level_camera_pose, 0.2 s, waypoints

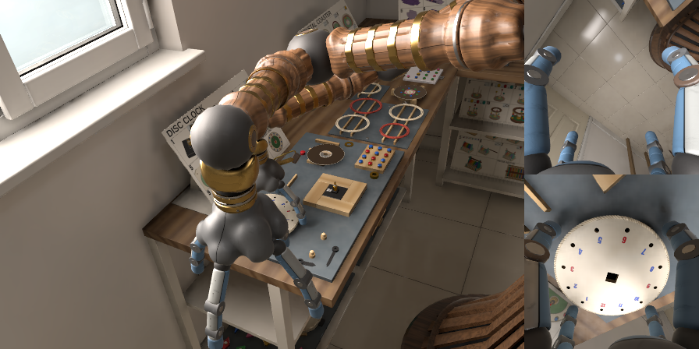R -87 825 948, 0 100 0, -37 0 -93, 195, tips 0 -110 179, 109 0 179, 0 109 179, -109 0 179. L -81 577 488, 0 100 0, 48 0 88, 195, tips 0 110 179, 110 0 179, 0 -110 179, -110 0 179. Camera 867, -7 59 80, 99 11 0
R478706487500600500463500407195t500500500i500500500m500500500r500500500 L480644372500600500548500588195t500500500i500500500m500500500r500500500

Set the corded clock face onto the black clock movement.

R478708487499600500463500407195
